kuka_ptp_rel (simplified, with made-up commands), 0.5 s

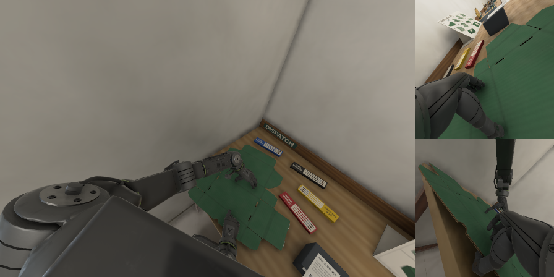R joints -12 18 -66 94 -68 -58 92, 276 -2 17, 39 4 -92, 92 10 39, 29, tips 13 11 91, 13 68 91, 5 36 62, -8 34 56, -18 33 50. L joints 38 2 -55 40 76 -53 -77, 485 -33 13, -2 -3 -100, -1 100 -3, 81, tips 13 9 102, 18 -89 104, 3 -90 105, -11 -90 102, -24 -88 86. Torso joints 891. Base. Head 24 49. Camera 121 31 758, 60 26 -76, 40 -92 0

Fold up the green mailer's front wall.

R: PTP_REL {A1 -0.15, A2 -0.04, A3 -0.11, A4 0.04, A5 -0.31, A6 -0.17, A7 0.06}
L: PTP_REL {A1 -4.77, A2 12.50, A3 -1.09, A4 23.14, A5 -3.13, A6 -3.83, A7 10.76}
L: GRIP(80.5)
L: SET_thumb({thumb_x -0.7, thumb_y 2.2, thumb_z 0.9})
L: SET_middle({middle_x 0.4, middle_y -1.7, middle_z 0.1})
